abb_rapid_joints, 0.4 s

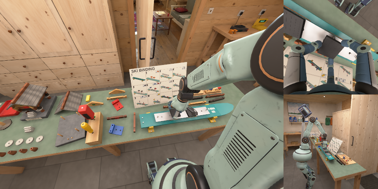R joints 10 8 133 2 32 -102, 318 -62 105, 0 -1 -100, 0 100 -1, 60, tips 0 -34 146, 34 20 146, -35 20 147. Torso joints 283. Base. Head -9 52. Camera 46 199 678, 61 -9 -78, -15 -99 0
MoveAbsJ [10.4,7.8,133.4,1.8,31.8,-101.8], vmax, fine, tool0;
g_MoveTo 60.0;
Set_thumb [0.0,-34.4,145.9];
Set_index [33.7,20.2,146.3];
Set_middle [-34.8,20.3,146.7];
Set_torso [283.4];
Set_base [0.0,0.0,0.0];
Set_head [-8.6,51.6];

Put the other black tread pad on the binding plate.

MoveAbsJ [10.6,10.1,133.9,3.3,29.8,-104.1], vmax, fine, tool0;
g_MoveTo 44.8;
Set_thumb [0.0,-28.3,144.1];
Set_index [16.7,15.1,141.5];
Set_middle [-18.0,14.8,142.6];
Set_base [0.0,0.1,0.0];
